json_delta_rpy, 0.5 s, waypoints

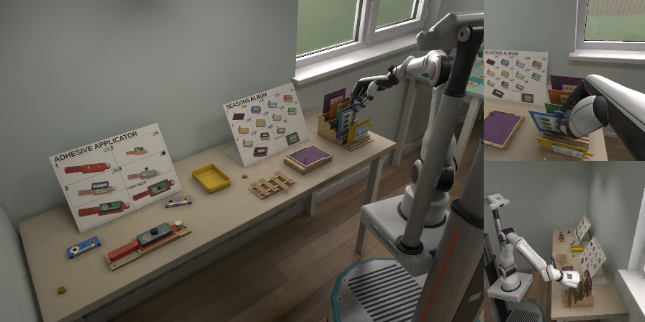R 615 -45 188, -9 58 -81, 98 20 3, 5, tips 21 48 176, 22 85 178, 9 62 105, -14 57 94, -30 55 85. Base. Camera -716 944 924, 80 -25 -54, -32 -95 -4

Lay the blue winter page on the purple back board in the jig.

{"arm": {"position": {"x": -8.9, "y": 12.6, "z": -13.3}, "rotation": {"roll": -0.2, "pitch": -2.2, "yaw": -0.5}, "thumb": {"thumb_x": -0.8, "thumb_y": -0.2, "thumb_z": -1.2}, "index": {"index_x": 0.4, "index_y": -0.2, "index_z": -1.2}, "middle": {"middle_x": -0.1, "middle_y": 0.1, "middle_z": 0.0}, "ring": {"ring_x": -0.1, "ring_y": 0.4, "ring_z": -0.3}, "little": {"little_x": 0.3, "little_y": 0.1, "little_z": -0.4}}, "base": {"forward": 0.1, "left": -0.1, "turn_left": 0.0}}
